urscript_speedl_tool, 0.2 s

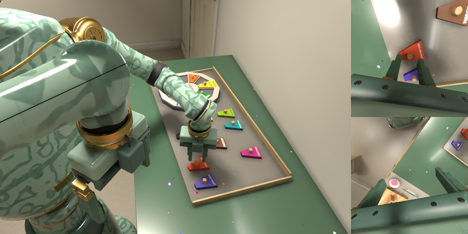R -92 372 247, 0 100 0, 51 0 86, 110. L 63 686 559, 0 100 1, 99 0 -13, 34. Base. Camera 749, -1 67 74, 100 1 0

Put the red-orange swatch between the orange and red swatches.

speedl(in_tool([0.000, 0.000, 0.000, 0.00, 0.00, 0.00]), a=5) # right
rq_move(0) # right
speedl(in_tool([-0.004, 0.001, 0.006, 0.00, 0.00, 0.00]), a=5) # left
rq_move(175) # left
set_base([0.000, 0.000, 0.00])
